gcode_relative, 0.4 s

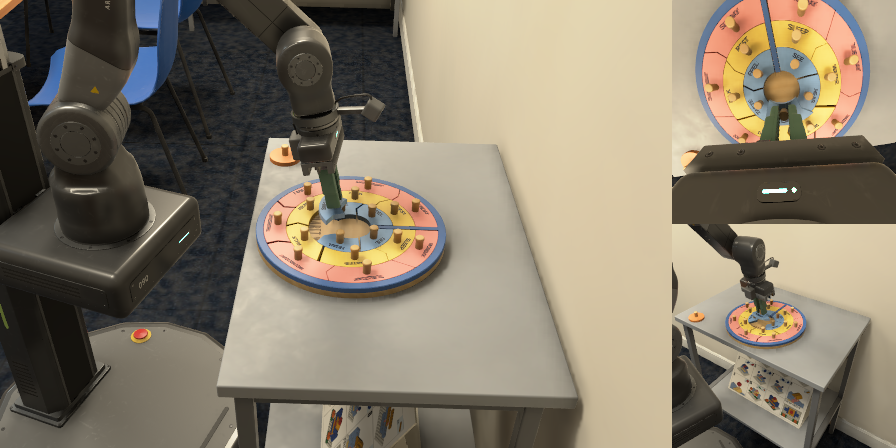R 441 76 76, 20 4 -98, 21 -98 0, 12. Camera 747 -783 681, -27 77 -59, 94 34 2

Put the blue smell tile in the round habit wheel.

G91 G1 X-12.1 Y-0.8 Z-20.5 A0.0 B0.0 C0.0 S8.5
